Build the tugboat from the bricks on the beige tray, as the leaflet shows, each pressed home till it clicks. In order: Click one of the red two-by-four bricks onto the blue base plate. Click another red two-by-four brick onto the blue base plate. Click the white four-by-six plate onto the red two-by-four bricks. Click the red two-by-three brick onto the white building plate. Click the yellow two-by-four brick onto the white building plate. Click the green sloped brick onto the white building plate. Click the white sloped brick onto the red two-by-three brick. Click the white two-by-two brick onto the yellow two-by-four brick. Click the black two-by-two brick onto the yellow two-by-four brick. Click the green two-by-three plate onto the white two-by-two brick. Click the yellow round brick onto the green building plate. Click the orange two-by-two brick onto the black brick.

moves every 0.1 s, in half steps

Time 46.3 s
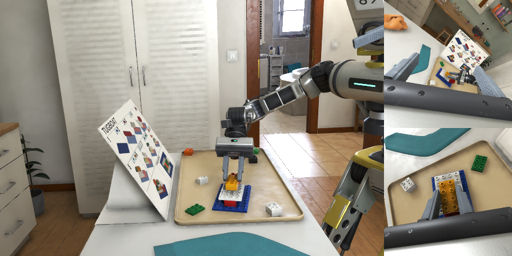C515 R523601469483569430403500524030e557574574 L585514414407536508491458590110e683536374

R501506502
R500506500
R500506500
R500506500
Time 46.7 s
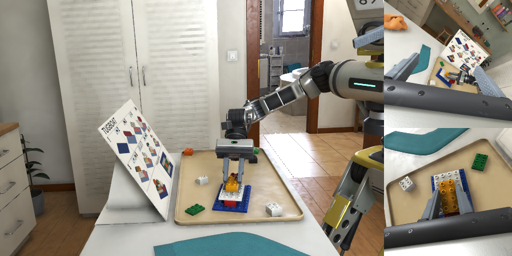C515 R523602469483569430403500524030e558574574 L585514414407536508491458590110e683536374

R500512500503500500500
R500520500
R500528500503500498500
R501536502505500496500
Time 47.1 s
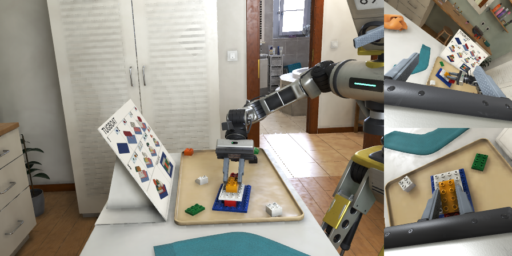C515 R523603469483569430403500524030e558575574 L586514414407536508491458590110e683536374

R501540502
R501540502508500497500
hold
hold
R501528502508500497500
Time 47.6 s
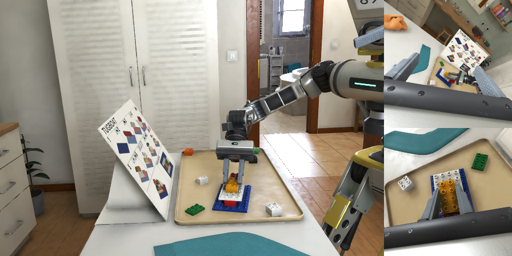C515 R523603469482569430403499524030e558575574 L586514414407536508491458590110e683536374

R501518502505500496500
R500510500
R500504500503500498500
hold
hold
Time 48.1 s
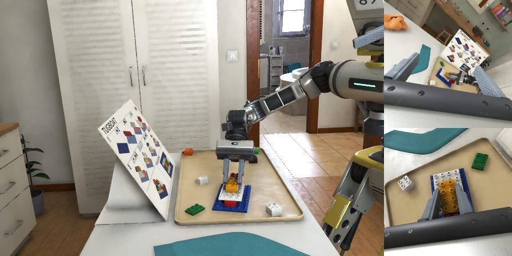C515 R523603469483569430403500524030e558575574 L585514414407536508491458590110e683536374

hold
R500504500502500499517
hold
hold
hold
